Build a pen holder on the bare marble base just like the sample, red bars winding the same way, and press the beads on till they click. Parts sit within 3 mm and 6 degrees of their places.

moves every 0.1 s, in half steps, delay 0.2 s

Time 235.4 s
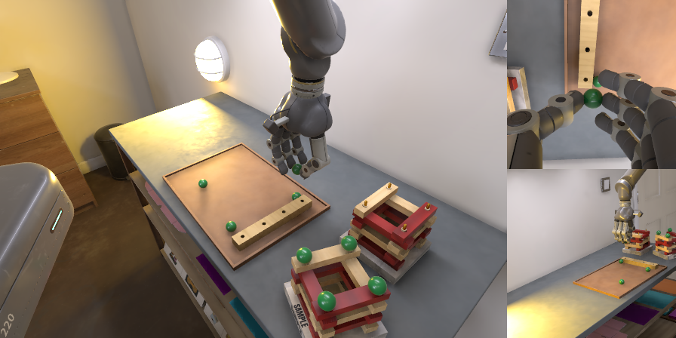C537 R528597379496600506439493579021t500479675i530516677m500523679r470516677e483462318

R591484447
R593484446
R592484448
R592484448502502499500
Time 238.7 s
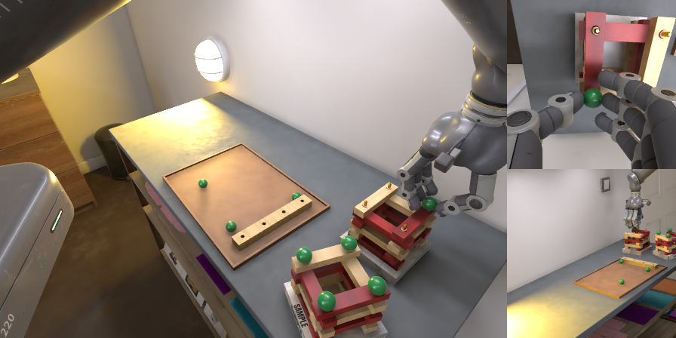C537 R581597349495600508440490579021t500478676i530516677m500523679r470516677e505485304

Rt500497500i500504500m500503500r500504500
Rt500497500m500503500r500504500
Ri500504501m500501500r500504501
Rt500498500i500504501r500503501
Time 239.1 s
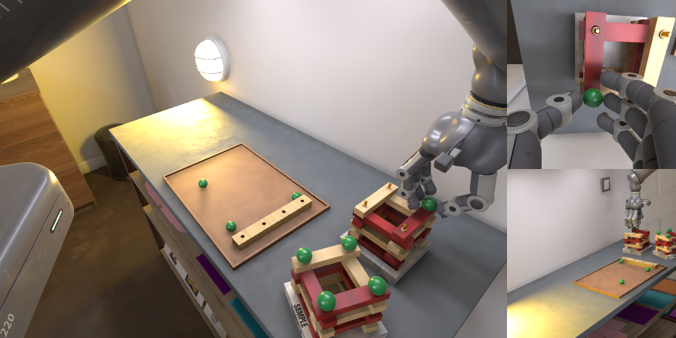C537 R581597349495600508440490579027t500476676i530519677m500526679r470520677e505485304

R500496500m500498499r500503501
R500482500i500503501
R498468501t500499500
R487464507r500501500
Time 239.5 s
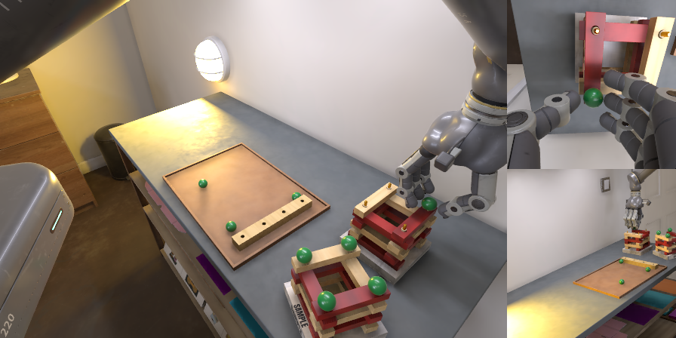C537 R581596349495600508440490579028t500474676i530523678m500525678r470523678e504484304

R471470514
R446482528
R422494538498500501500
R409504543
